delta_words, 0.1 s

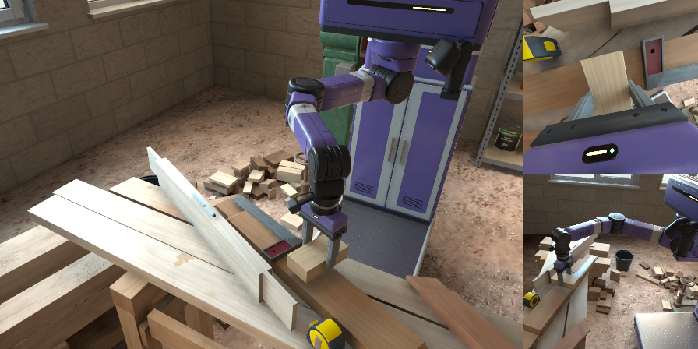R 143 685 710, 0 100 0, -60 0 80, 69. Camera 781, 0 54 84, 100 -1 0

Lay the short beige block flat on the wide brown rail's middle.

R left 15 down 12 near 1 tipaway 0 close 10
